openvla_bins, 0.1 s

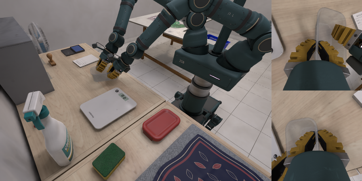R -217 -128 828, -57 79 24, -34 -49 80, 1. L -143 -90 785, -71 54 45, -20 -77 61, 2. Camera 502, 4 -75 -66

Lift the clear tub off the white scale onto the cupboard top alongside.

128 128 128 128 128 128 55 128 128 128 127 129 128 57
